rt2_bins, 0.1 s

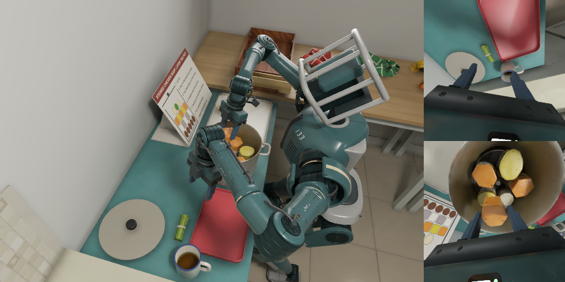R 374 -4 201, 11 14 -98, -75 66 1, 55. L 396 300 237, 10 15 -98, -81 58 1, 74. Base. Camera 252 782 985, 16 -67 -73, -97 -26 3

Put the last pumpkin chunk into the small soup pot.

0 128 140 115 128 128 134 140 128 128 128 128 128 128 84 128 128 128
